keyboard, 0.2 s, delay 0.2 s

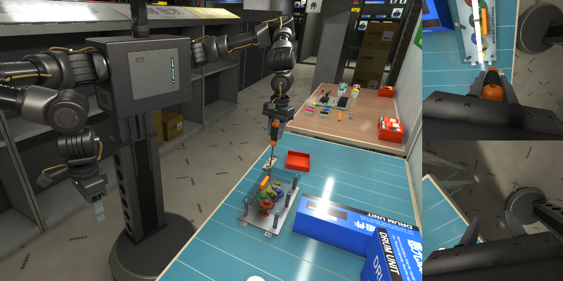R -304 480 522, 0 100 0, -70 0 71, 55. L 260 427 912, -1 100 -1, -70 0 72, 33. Base. Camera 661, 1 45 89, 100 -2 0

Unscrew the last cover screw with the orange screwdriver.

L> e24 x32
